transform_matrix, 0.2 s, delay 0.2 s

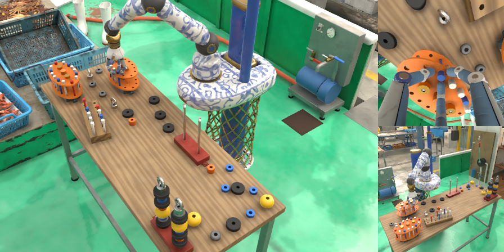R 382 -330 145, -1 -2 -100, 36 -93 1, 29, tips 0 -23 146, 19 11 146, -20 11 146. Base. Camera 1097 1301 1326, -44 -60 -67, -82 58 1
matrix: 0.933 0.359 -0.008 0.382 0.359 -0.933 -0.015 -0.330 -0.013 0.011 -1.000 0.145; gripper: 0.029; thumb: 0.000 -0.023 0.146; index: 0.019 0.011 0.146; middle: -0.020 0.011 0.146
base: 0.000 0.000 0.000

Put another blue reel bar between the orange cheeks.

matrix: 0.933 0.360 -0.009 0.382 0.360 -0.933 -0.014 -0.330 -0.013 0.010 -1.000 0.144; gripper: 0.000; thumb: 0.000 -0.008 0.140; index: -0.001 -0.001 0.135; middle: 0.001 -0.001 0.135
